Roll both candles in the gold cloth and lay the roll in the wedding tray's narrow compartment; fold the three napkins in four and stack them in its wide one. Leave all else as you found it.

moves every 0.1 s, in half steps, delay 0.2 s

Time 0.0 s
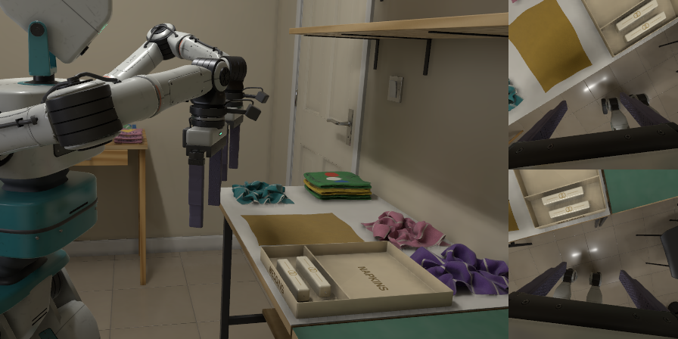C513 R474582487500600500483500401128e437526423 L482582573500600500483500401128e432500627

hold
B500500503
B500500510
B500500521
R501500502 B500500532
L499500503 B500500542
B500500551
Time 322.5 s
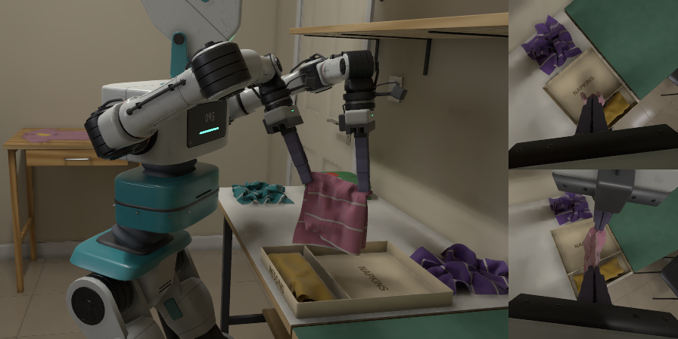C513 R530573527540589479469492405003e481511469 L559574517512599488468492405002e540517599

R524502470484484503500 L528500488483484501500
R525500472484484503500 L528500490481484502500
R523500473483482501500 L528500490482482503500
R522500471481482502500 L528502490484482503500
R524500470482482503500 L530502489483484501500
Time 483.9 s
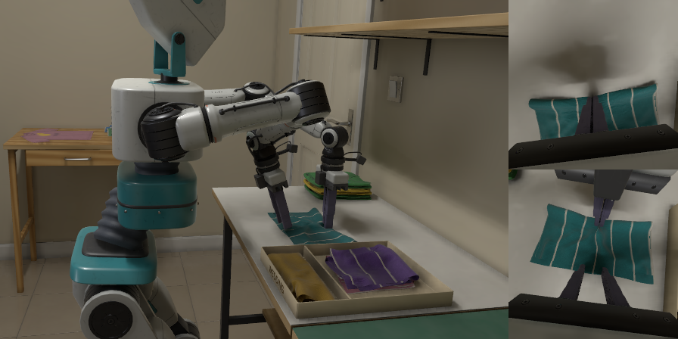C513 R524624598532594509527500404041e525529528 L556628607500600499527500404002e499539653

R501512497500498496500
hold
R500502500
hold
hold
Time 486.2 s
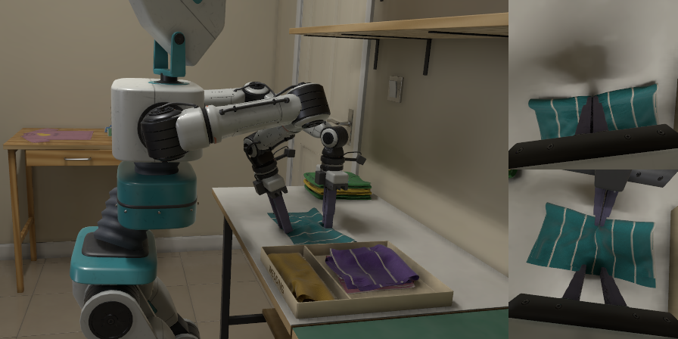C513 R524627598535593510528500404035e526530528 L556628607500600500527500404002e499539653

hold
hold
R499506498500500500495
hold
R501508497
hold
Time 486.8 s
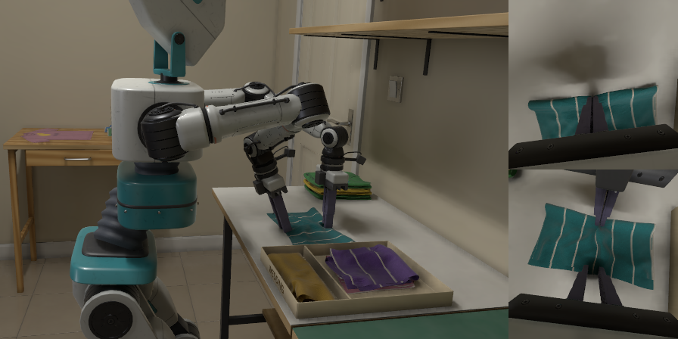C513 R524627598535593510529500404025e525530529 L556628607500600500527500404002e499539653

R501506497498502501495
hold
hold
R501508497
R501508497500500500494
hold
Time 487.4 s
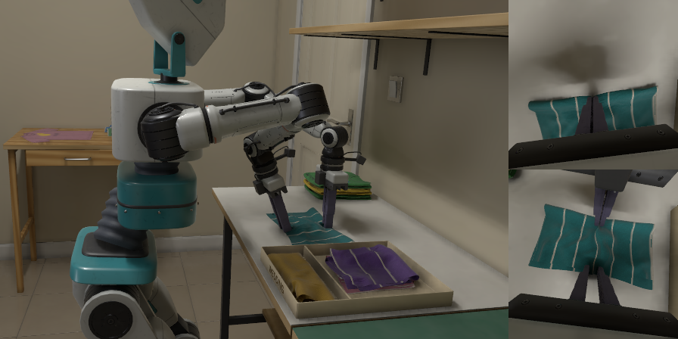C513 R524627598535593510528500404020e525530529 L556628607500600499527500404002e499539653

hold
hold
R499506498498500501496
R499508498
R499508498498500501497
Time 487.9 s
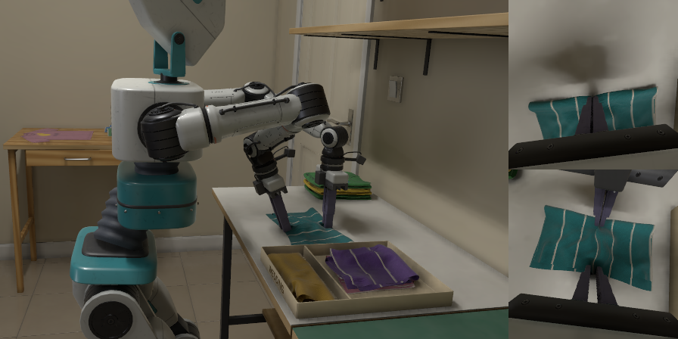C513 R524627598535593511528500404011e526530528 L556628607500600500527500404002e499539653

hold
hold
hold
R499508498501500502495
hold
R499506498
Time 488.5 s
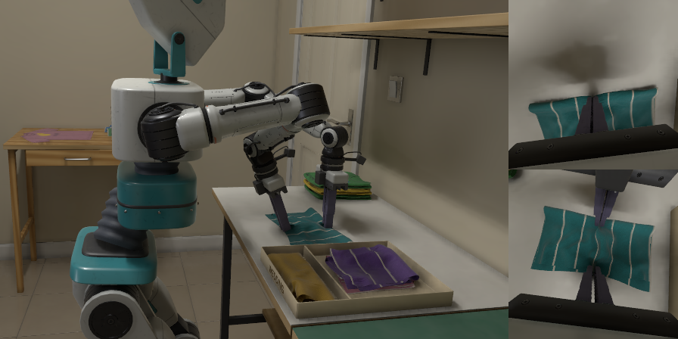C513 R524627598535593510528500404006e525530529 L556628607500600500527500404002e499539653

R499506498498500501500
R499508498
hold
hold
hold
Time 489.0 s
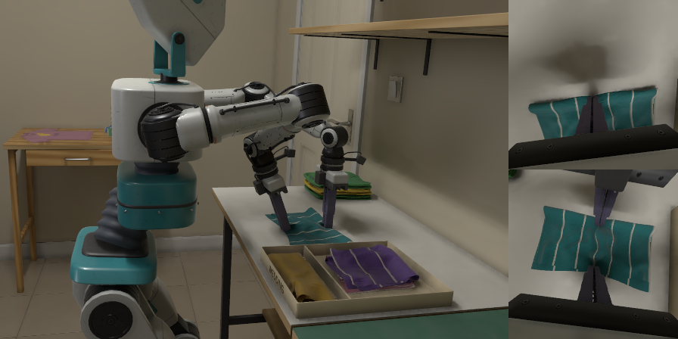C513 R524627598535593510528500404003e526530529 L556628607500600500527500404002e499539653

R499494498 L500490500
R499482498 L500476500
R501472502 L500470500501498502500
R500470500501500502500 L500472500
R500472500 L499472498502498499500
R500470500 L499470498
R500460500499500498500 L499462498501500497500
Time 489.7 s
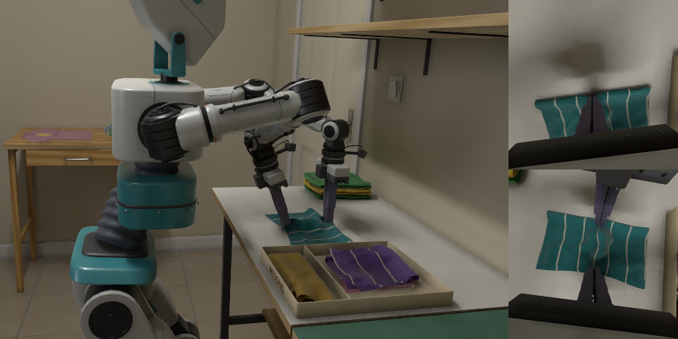C513 R524622598534593510528500404003e525528527 L556622607499600500527500404002e499537653

R498452501498500496500 L500452500500500496500
R498448501500502496500 L500448500502500495500e489460505
R497448499502502495500 L497448499502502495500e490462502
R499448498 L498448496502502495500
R500448500500500496500 L499448498502500495500
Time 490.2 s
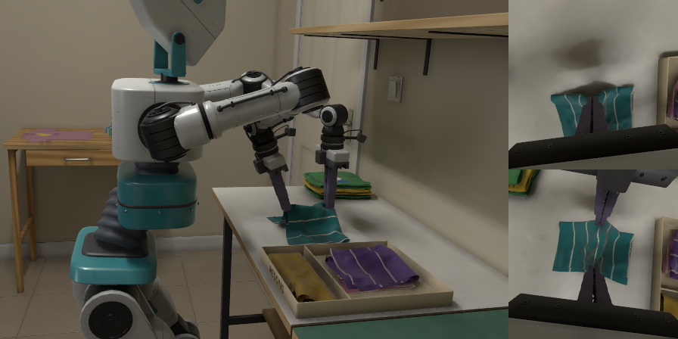C513 R524611598536593510528500404003e524521525 L556611607503600501528500404002e497530654

R500448500500502496500 L500448500502500495500
R499448498500502496500 L499448498501502493500
R499448498502500495500 L497448499502502495500
R497448499 L497448497502500495500
R496446495501502497500 L496446491500502496500e489468496
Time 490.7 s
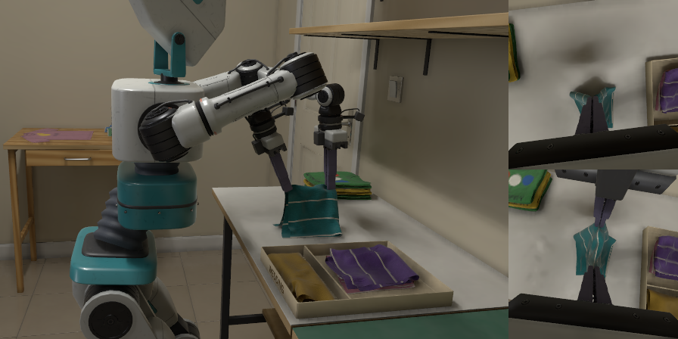C513 R524595597540591511527500404003e521512521 L555595607510599503527500404002e494520655

R493444490499506498500 L494444485501504497500e489466490
R492444486499506498500 L494444481501504497500
R492444486501504497500 L493444479501504497500
R492444486501504497500e483468481 L493444479501506497500
R492448486500504500500e482470484 L492448482501506497500
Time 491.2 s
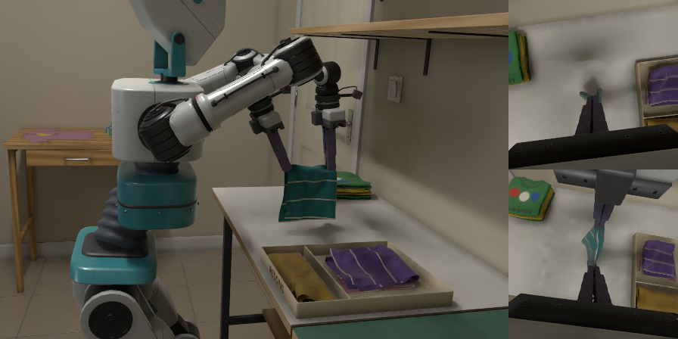C513 R522581595543590510524500403003e518506519 L554581604513599504525500403002e491514654

R494468492e490484491 L495468489
R498490496
hold
hold
R500500500 L500500500
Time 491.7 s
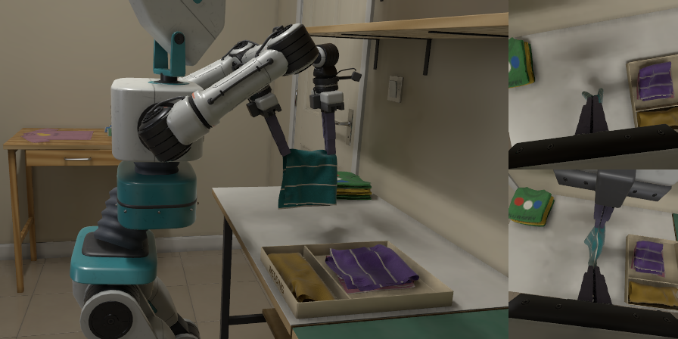C513 R521571593543590510522500402003e515501515 L553571600515599504521501402002e490509651

hold
hold
hold
hold
hold
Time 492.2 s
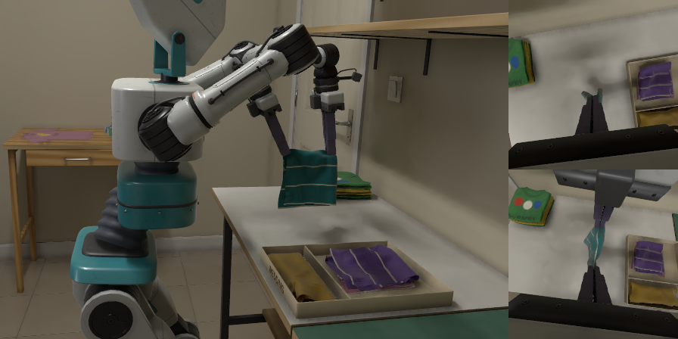C513 R521571593543590510522500402003e515501515 L553571600515599504521500402002e490509651

hold
hold
hold
hold
hold
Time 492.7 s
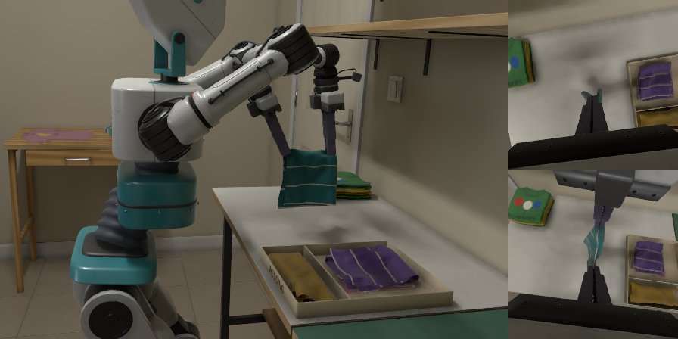C513 R521571593543590510522500402003e515501515 L553571600515599504521500402002e490509651

hold
hold
hold
B501500494
B502500482
B504500468
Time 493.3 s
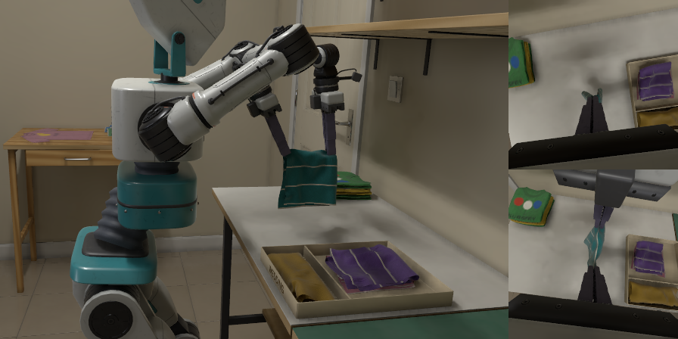C513 R521571593543590510522500402003e515501515 L553571600515599504521500402002e490509651

R501500497 L501500497 B505500456
R501500497500502500500 L501500497 B506500445
B507499436
L499500498 B508499430
L501500497 B509499427
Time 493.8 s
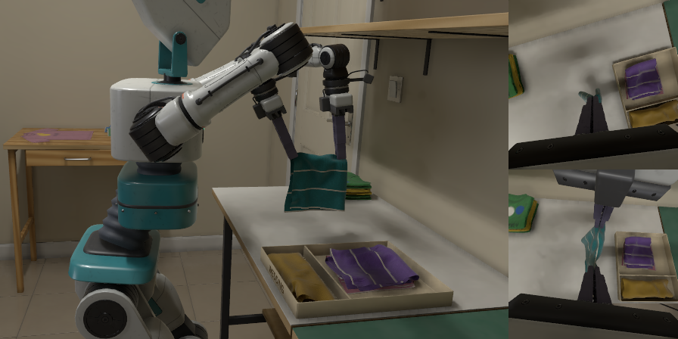C513 R526571580544590504508500400003e509501504 L558571584515599502508500400002e503509642

L499500498499500498500 B509500426
R500500500 B509500427
B508500431
B507499438
B506499448
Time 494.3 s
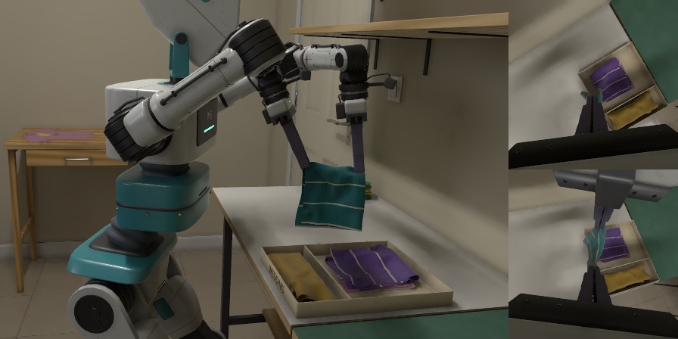C513 R531571553544590492481500402003e494501485 L563571547515599497481500402002e525509619

L501500502 B505500459
B503500471
L502500504 B501500484
R501500502
hold
